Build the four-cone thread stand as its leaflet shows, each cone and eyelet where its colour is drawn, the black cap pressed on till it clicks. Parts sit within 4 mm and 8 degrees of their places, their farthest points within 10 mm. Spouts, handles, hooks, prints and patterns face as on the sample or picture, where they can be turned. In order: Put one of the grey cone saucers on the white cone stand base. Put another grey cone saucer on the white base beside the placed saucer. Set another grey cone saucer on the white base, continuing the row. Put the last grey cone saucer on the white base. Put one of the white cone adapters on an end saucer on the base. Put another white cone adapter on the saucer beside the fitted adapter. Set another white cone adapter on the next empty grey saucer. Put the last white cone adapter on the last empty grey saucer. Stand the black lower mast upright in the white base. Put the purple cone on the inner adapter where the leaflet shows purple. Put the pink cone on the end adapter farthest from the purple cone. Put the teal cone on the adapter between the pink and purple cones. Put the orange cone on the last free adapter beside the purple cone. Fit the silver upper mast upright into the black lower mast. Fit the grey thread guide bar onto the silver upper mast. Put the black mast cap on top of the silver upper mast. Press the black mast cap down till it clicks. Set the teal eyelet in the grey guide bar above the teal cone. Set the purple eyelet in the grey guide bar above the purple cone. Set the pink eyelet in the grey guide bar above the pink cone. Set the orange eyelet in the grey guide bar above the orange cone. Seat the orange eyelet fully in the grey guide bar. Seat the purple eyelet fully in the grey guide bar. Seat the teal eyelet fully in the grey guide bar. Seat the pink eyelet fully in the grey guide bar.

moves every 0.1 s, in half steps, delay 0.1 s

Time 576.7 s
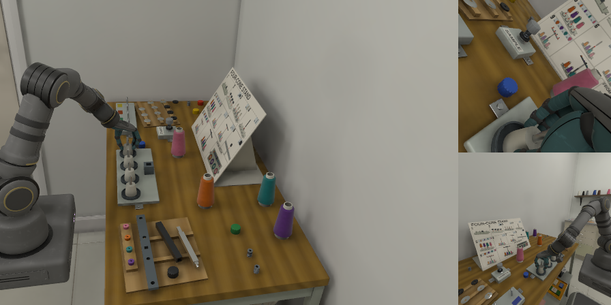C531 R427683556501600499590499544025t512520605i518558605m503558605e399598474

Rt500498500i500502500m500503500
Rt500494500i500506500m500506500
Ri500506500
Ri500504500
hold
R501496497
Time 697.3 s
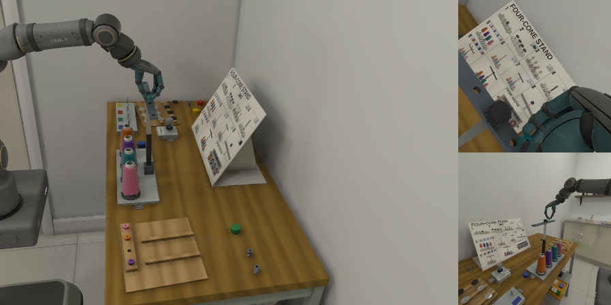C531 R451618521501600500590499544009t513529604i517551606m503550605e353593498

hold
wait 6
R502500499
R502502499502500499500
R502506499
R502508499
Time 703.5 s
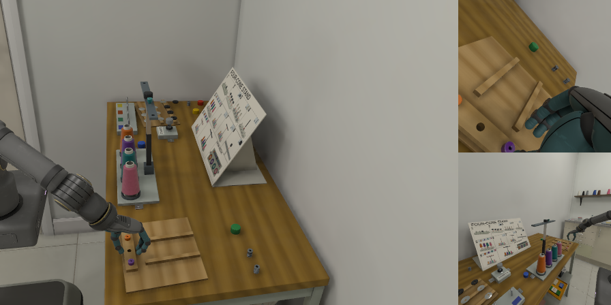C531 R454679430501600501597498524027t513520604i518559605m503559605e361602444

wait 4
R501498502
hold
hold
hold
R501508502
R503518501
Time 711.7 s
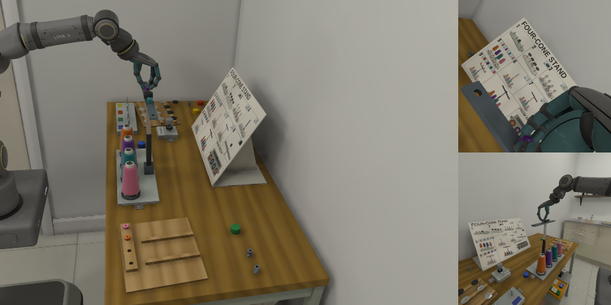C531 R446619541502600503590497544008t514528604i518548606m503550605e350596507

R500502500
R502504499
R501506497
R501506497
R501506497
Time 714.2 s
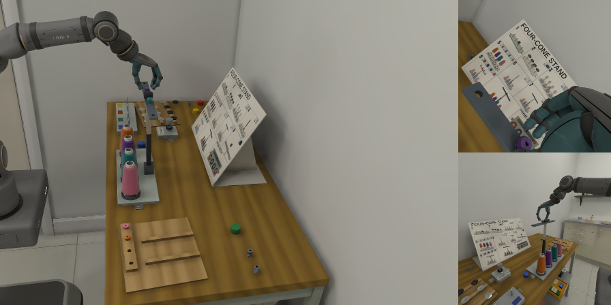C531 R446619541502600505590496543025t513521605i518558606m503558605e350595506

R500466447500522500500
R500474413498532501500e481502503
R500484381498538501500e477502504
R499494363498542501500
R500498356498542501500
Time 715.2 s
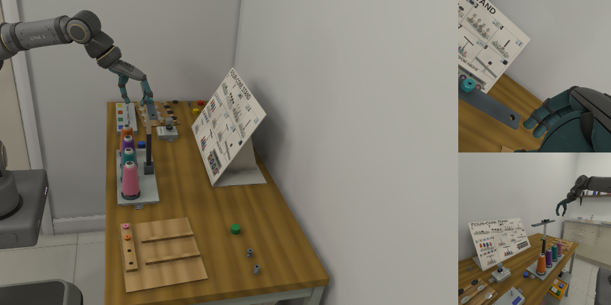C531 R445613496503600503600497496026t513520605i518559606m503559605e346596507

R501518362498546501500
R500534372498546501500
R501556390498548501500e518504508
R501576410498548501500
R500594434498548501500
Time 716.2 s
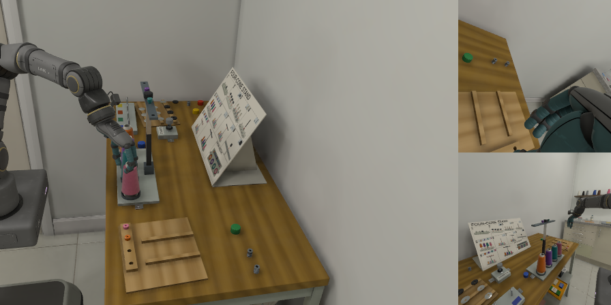C531 R445642461502600499577498436026t513520605i518559606m503559605e354600514

R502618499501534502500
R500618500500534500500
R500616500500534500500
R500612500498534501500
R502598499500530500500
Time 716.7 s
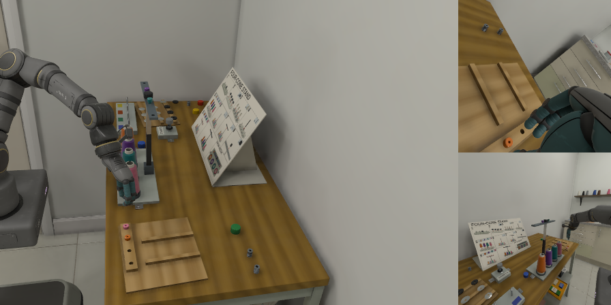C531 R445667461502600499559498419026t513520605i518559606m503559605e361608523

R502576499500522500500
R499548498500514500500
R499524498
hold
hold
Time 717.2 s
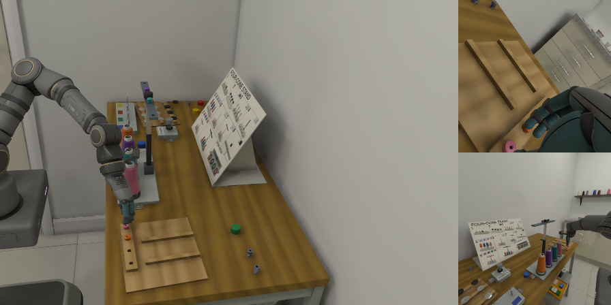C531 R445680461501600498548498412026t513520605i518559606m503559605e367615528

hold
hold
hold
hold
R501500502
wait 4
R501506497
R501516497
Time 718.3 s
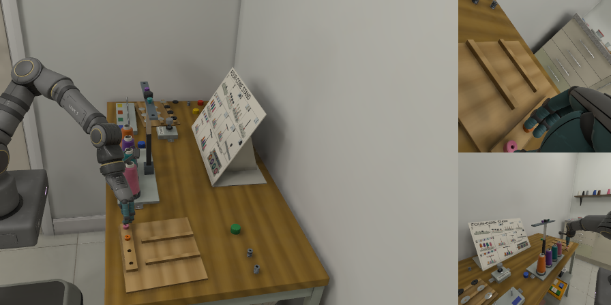C531 R445680461501600498548498412026t513520605i518559606m503559605e367616528

R501530497
R502538499
R502534499
R502526499
hold
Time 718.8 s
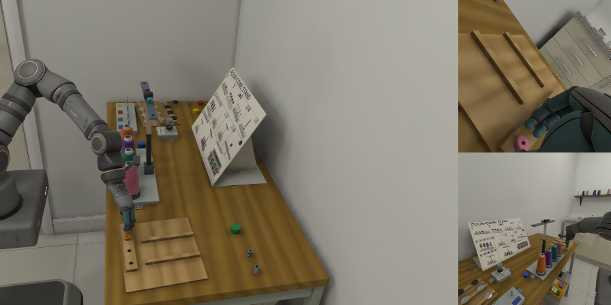C531 R445686461501600498548498412026t513520605i518559606m503559605e369616528

R499506498
R499502498
hold
hold
Rt500503500i500495500m500497500
Rt500505500i500493500m500491500
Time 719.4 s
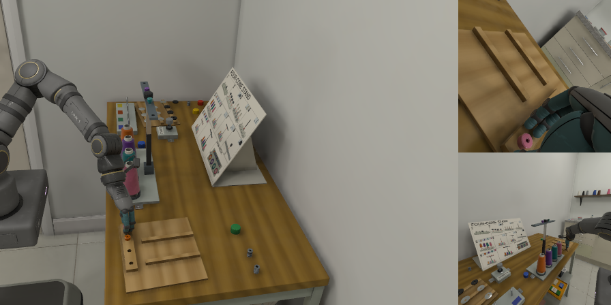C531 R445687461501600498548498412026t513520605i518559606m503559605e370617528

Rt500505500i500493499m500495500
Rt500505500i500493499m500494500
Rt500504500m500496500
Rt500504500
Rt500501500i499500500m500499500
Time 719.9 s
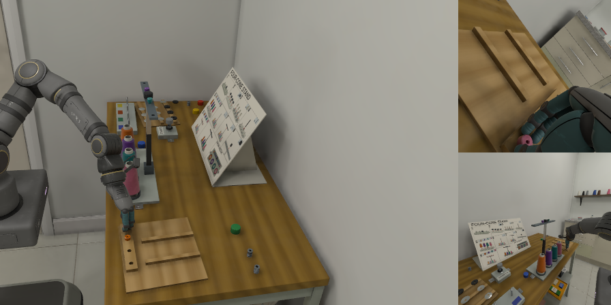C531 R445687461501600498548498412011t513526605i518550605m503550606e370617528

Rt500505498i499497499m500499499
Rt500507498i499496499m500498499
R502496499
R502490499t500507498i500494498m500497499
R502484499
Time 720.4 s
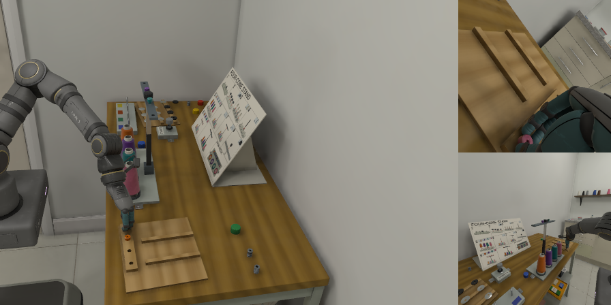C531 R445687461501600498548498412009t513528604i517550605m503549605e370617528

R500474500
R502446499500494500500t501507498
R502414499500486500500m501497499
R502384499500480500500
R499368498501476502500
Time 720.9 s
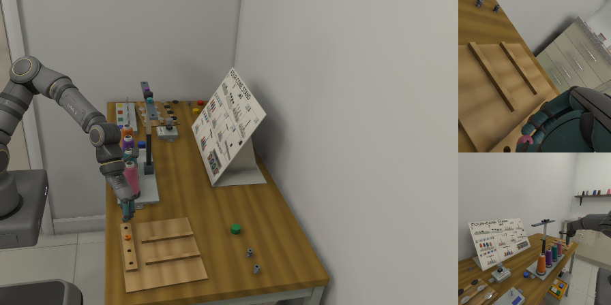C531 R445677461501600498552498414009t513528604i518549605m503549605e367614527

R499362498501474502500
R499358498501474502500
R501358497500474500500
R502358499500474500500
R504360507500474500500
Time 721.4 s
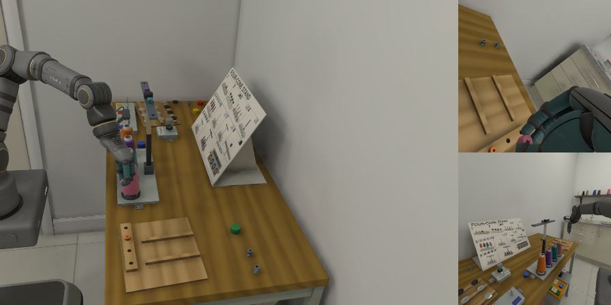C531 R445648461501600499566499425009t513528604i518549605m504549605e358605520

R506364519500472500500
R512374542500470500500
R517388564500468500500
R523412590500466500500
R530436612500466500500
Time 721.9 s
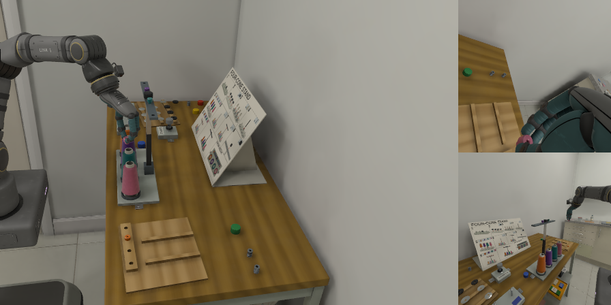C531 R447621469501600499581498441009t513528604i518549605m504549605e355599513

R533462626500468500500
R534482632500472500500
R532500624500474500500
R528512612502476499500
R521520580503480501500
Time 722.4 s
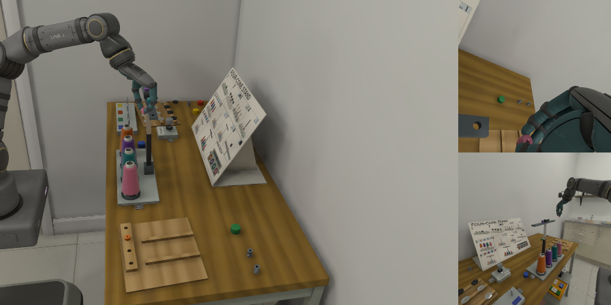C531 R453615494502600499592498460009t513528604i518549605m504549605e356599513

R514524550503486501500
R507518521
hold
hold
hold
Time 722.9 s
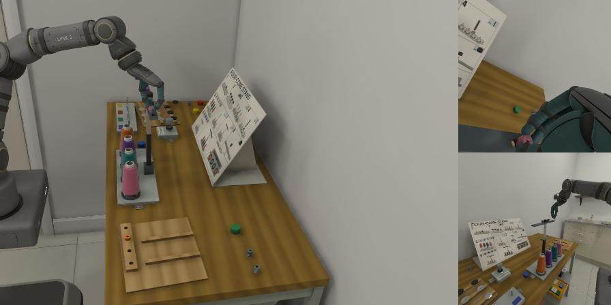C531 R456618503501600500594499467009t513528604i518549605m504549605e357600514

R501500497
hold
R503502498499500498500
R504504500497500499500
R507506501496500500500
R507506501496500500500
R506506499496500500500
R505504497
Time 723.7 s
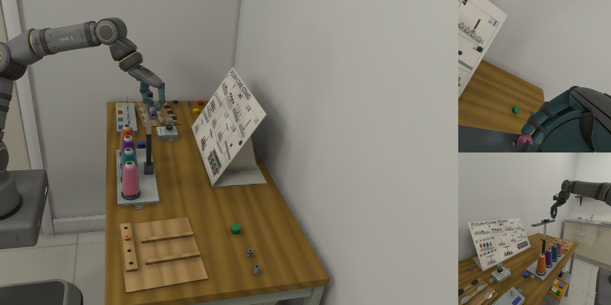C531 R456619503502600498594498467009t513528604i518549605m504549605e357601515

R503506498
R502506499
R502508499
hold
R501504497
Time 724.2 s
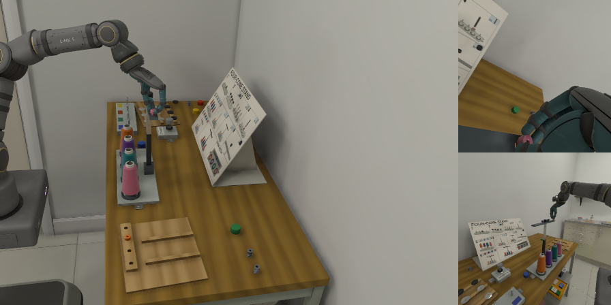C531 R457620503502600497594497467009t513528604i518549605m504549605e357601515

hold
hold
hold
R499500498500502500500
R499498498500504500500
R496498497
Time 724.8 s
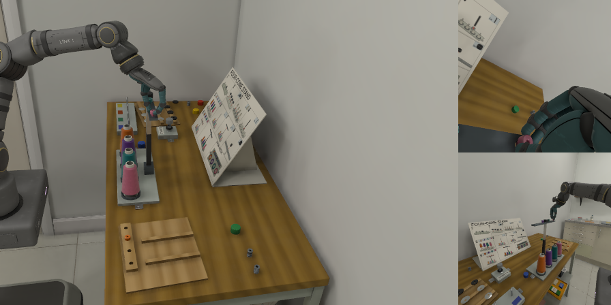C531 R457621503502600497594497467009t513528604i518549605m504549605e357601515

R496498497500504500500t501506499i500496499m500498499
R496498497500504500500t500502500i500499500m500499500
Rt500499500i500501500m500501500
Rt500499500i500501500m500502500
Rt500498500i500502500m500502500
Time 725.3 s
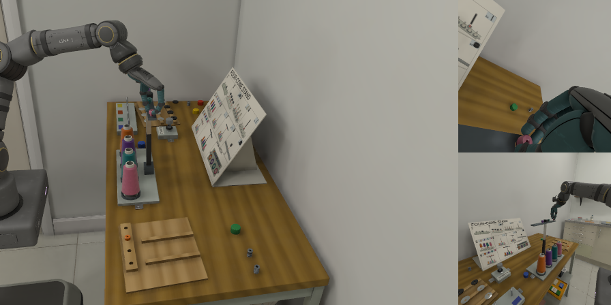C531 R456621503502600496593497464011t513526605i518550605m504550606e356602516

Rt500498500i500503500m500503500
Rt500494500i500506500m500507500
Rt500496500i500506500
Rt500497500
hold
Ri499501500
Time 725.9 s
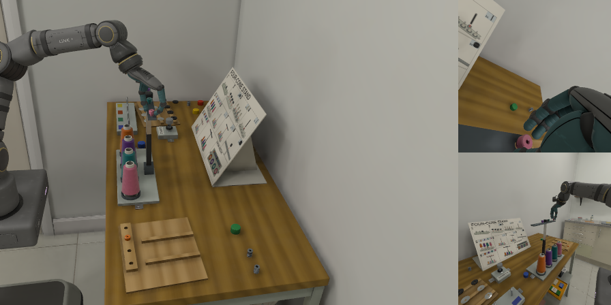C531 R456621503502600496593497464023t513521605i518557605m504557606e356602516

hold
R501498497
R501488497
R501476497t500499500i500501500m500501500
R500474491500504500500
R498486480500506500500i500501500
R496514459500512500500t500499500
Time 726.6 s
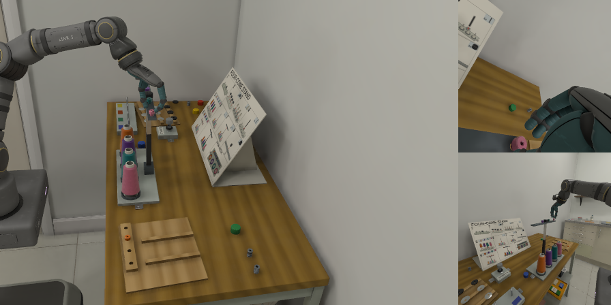C531 R456618503502600496593497464025t513521605i517558605m504558606e357601515

R494544439502514499500
R489574419502518499500
R488592408502520499500
R487602402501520502500
R486604400501520502500
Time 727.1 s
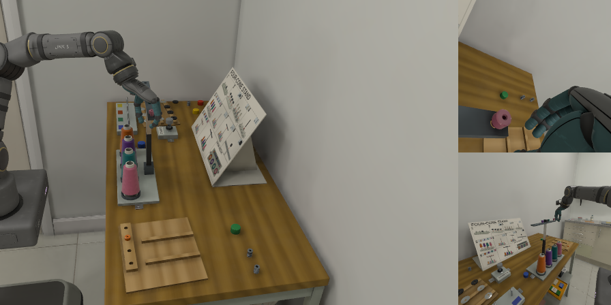C531 R454627490502600497589497454026t512520605i517558605m504559606e355601516

R488606399500520500500
R486606400500520500500
R487606402500520500500
R487606402500520500500
R487606407502520499500
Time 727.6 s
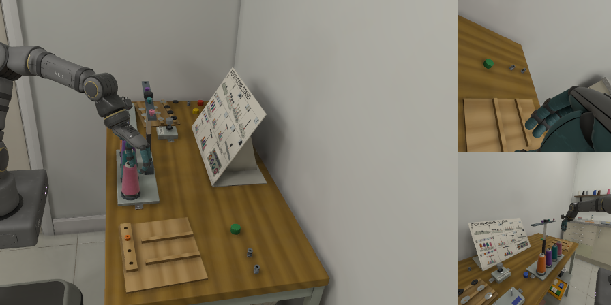C531 R451649470501600498581498442026t512520605i517558605m504559606e356601516

R488608413502520499500
R490608428502520499500
R494604444500518500500
R496584463500514500500
R498560480500510500500
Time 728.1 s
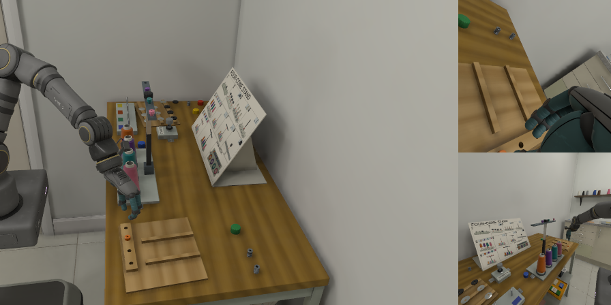C531 R449672453501600499572498431026t512520605i517558605m504559606e366601511

R498534492
hold
hold
hold
R501508502
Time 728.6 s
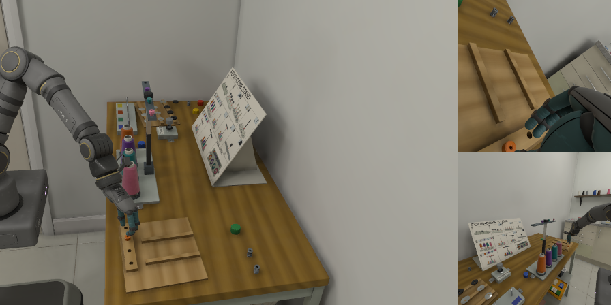C531 R448680450501600499569498428026t512520605i517558605m504559606e370602511

R501516502
R501530502
R500538500
R502536499
R502526499
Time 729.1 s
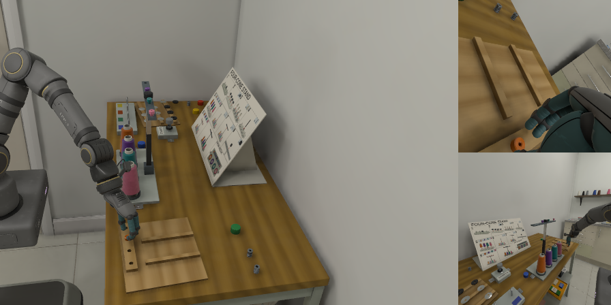C531 R448685451501600499569498428026t512520605i517558605m504559606e371602510

R502514499
hold
hold
hold
Rt500506500i500494500m500494500
Ri500490500
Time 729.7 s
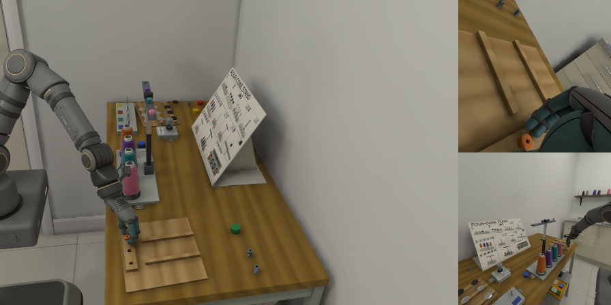C531 R448687451501600499569498428026t513520605i517558605m504559606e373603510

Ri500495500m500494500
Rt500505500i500494500m500494500
Rt500505500
Rt500501499i500498499m500499499
Rt501506498i500496498m500498498
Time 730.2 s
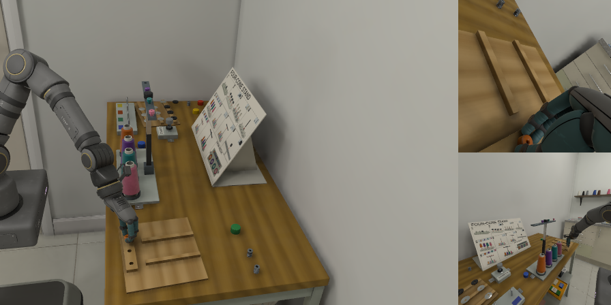C531 R448687451501600499569498428011t512527605i518550606m504550606e373603509

Rt501509497i500494498m500497498
R500498500
R500494500
R500486500t500507498
R502480499
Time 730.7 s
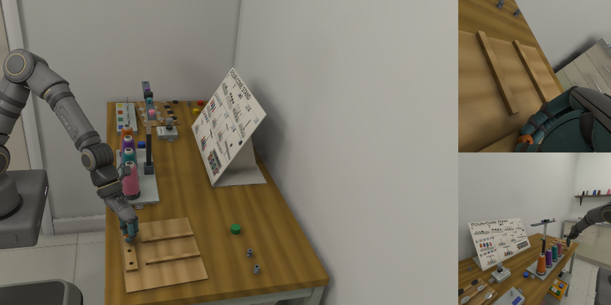C531 R448687451501600499569498428009t513528604i518549605m503550605e373603510

R502458499500496500500
R502428499500488500500e464482493
R502394499500478500500e447472483
R500374500500472500500
R499362498500468500500
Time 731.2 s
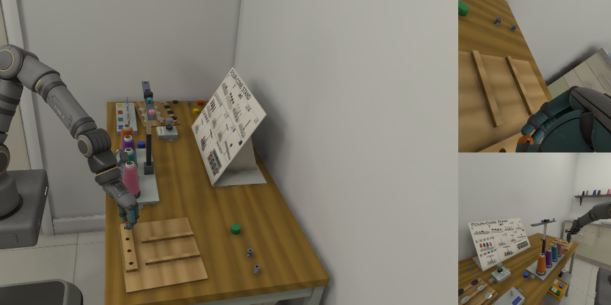C531 R449674451501600499574498433009t512528604i518549605m503550605e368600509

R499358498500468500500
R499356498500466500500
R499356498500468500500
R501358502500466500500
R501358506500466500500
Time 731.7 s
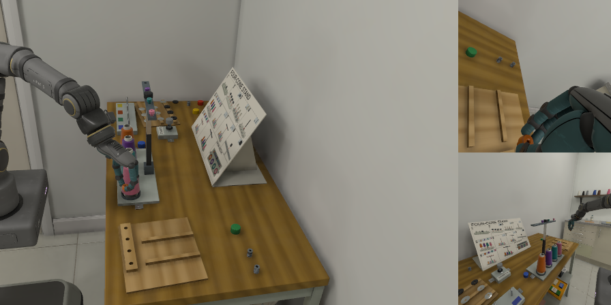C531 R448644451502600499588498453009t512528604i518549605m503550605e357594502

R499362519501464502500
R498368538501462502500
R495384565501458502500
R496406591500458500500
R494434613500458500500
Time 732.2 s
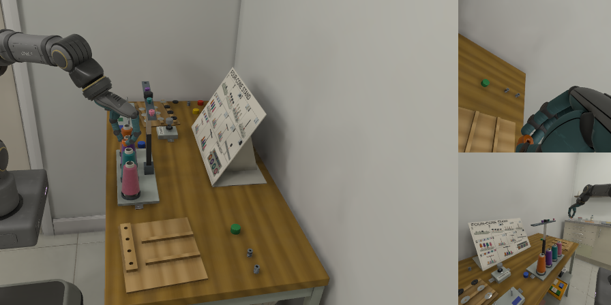C531 R448616458502600500598498478009t512528604i518549605m503550605e354592496

R493460632500460500500e480504522
R493480639500462500500e474506528
R492492642500466500500
R492498642502468499500
R493500644503468501500
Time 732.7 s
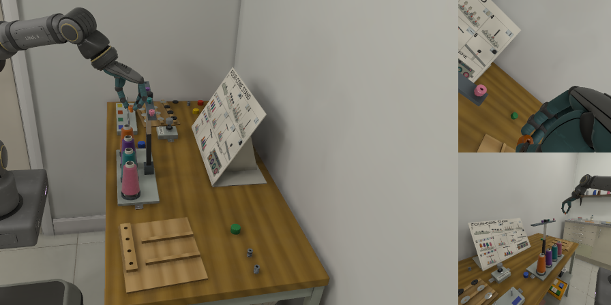C531 R446609486502600499600498506009t512528604i518549605m503550605e350593500

R493500644503466501500
R493500644501466502500
R492502642500466500500
R492500642500468500500
R492500642502468499500t502507498
